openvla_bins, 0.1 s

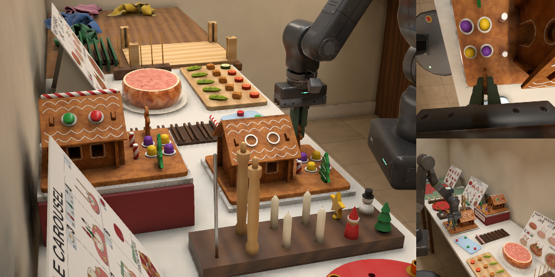R 210 -15 1289, 0 91 40, -97 10 -23, 6. Base. Camera 580, 0 -91 -40

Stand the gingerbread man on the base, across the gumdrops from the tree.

128 128 128 128 128 128 16 128 128 128
